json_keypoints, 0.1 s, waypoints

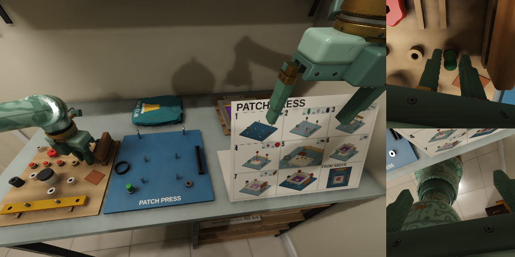R 374 -186 325, 0 -1 -100, 1 -100 1, 110. L 473 378 41, 0 0 -100, -12 -99 0, 25. Base. Camera 175 2 489, 71 1 -71, 2 -100 0
{"right": {"points": [374.5, -185.8, 444.8, 373.8, -121.4, 324.5, 375.0, -251.4, 325.2]}, "left": {"points": [473.4, 377.7, 160.7, 470.8, 355.5, 40.7, 476.2, 399.8, 40.7]}, "base": [0.0, 0.0, 0.000]}

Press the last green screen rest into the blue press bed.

{"right": {"points": [374.8, -185.5, 444.2, 374.7, -120.5, 324.2, 374.7, -250.5, 324.3]}, "left": {"points": [473.9, 377.7, 159.6, 472.6, 367.8, 39.6, 475.0, 387.6, 39.6]}, "base": [0.1, 0.2, 0.000]}
